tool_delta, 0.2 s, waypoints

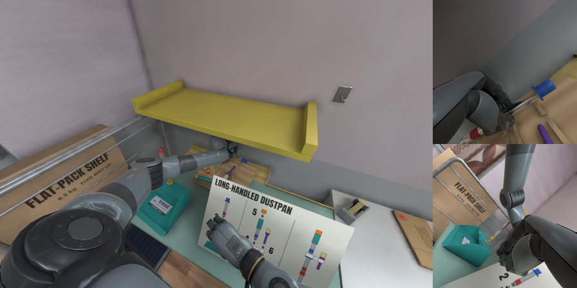R -15 502 199, -36 74 56, -60 -65 47, 0, tips 14 40 121, 24 49 124, 6 51 125, -13 51 121. L 98 609 677, 13 98 17, -53 21 -82, 13, tips 17 -30 123, 24 -58 125, 6 -59 124, -14 -60 120. Head 29 38. Camera 1505, 0 62 79, 100 0 0

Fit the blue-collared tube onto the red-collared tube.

R501500500t500499499i500504501m500499500r500500500 L487517478504502489487t502484495i499510497m500504498r500501500
